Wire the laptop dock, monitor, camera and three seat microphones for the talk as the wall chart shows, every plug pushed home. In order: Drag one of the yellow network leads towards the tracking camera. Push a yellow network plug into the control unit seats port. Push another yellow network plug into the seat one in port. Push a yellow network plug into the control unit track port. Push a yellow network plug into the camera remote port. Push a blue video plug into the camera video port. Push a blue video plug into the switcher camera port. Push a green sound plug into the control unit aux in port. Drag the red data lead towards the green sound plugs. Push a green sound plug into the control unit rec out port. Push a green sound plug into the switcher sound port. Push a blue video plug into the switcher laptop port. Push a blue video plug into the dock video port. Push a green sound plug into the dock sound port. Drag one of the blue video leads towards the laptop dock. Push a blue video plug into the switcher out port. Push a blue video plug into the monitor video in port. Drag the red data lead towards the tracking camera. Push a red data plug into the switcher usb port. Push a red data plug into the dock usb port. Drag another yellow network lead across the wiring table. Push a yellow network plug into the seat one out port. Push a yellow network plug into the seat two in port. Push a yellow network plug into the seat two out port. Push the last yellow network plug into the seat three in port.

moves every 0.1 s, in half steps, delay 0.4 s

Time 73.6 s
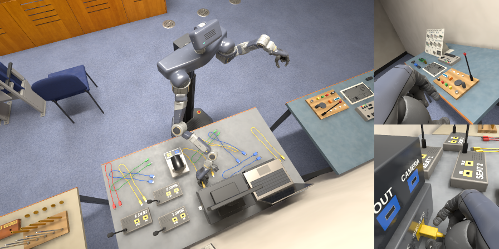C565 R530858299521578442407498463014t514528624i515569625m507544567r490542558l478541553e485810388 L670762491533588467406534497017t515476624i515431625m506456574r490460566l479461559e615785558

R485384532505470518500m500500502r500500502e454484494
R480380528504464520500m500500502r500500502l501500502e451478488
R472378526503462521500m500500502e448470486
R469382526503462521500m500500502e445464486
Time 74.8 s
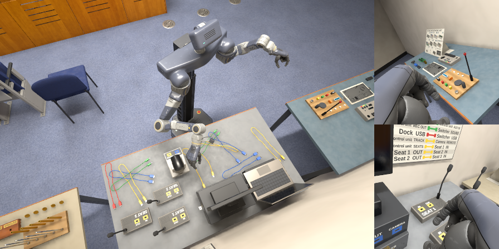C565 R515796321523587457446475420016t515525625i515569626m507544574r490540566l479539559e455799389 L670762491533588467406534497017t515476624i515431625m506456574r490460566l479461559e615785558

R454430534497472503500e462474525
R467454524500482500500e477482517
R482478511
R495494503
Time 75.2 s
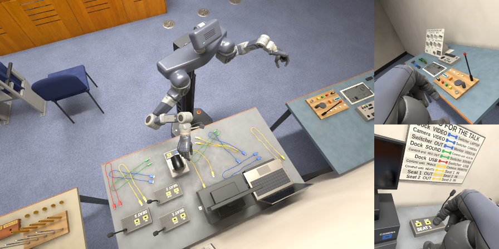C565 R503773329525588460474467409016t515525625i515569626m507544574r490540566l479539559e441789393 L670762491533588467406534497017t515476624i515431625m506456574r490460566l479461559e615785558

R499500501500500500500
hold
hold
B502496494
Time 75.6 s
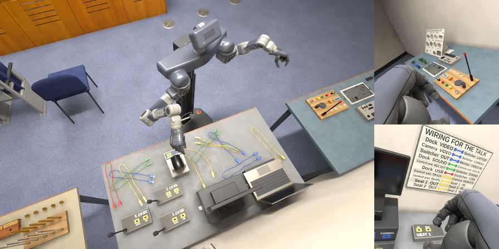C565 R496762334529588463487465407016t515525625i515569626m507544574r490540566l479539559e435785397 L670762491533588467406534497017t515476624i515431625m506456574r490460566l479461559e615785558

B506487483
B510478470
B513469458
B515461447
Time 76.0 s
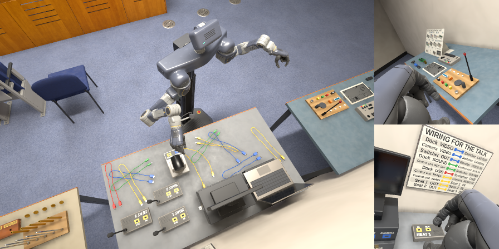C565 R496762334529588463487465407016t515525625i515569626m507544574r490540566l479539559e434785397 L670762491533588467406534497017t515476624i515431625m506456574r490460566l479461559e615785556

B517455439
B519450433
B521446428
B521444424
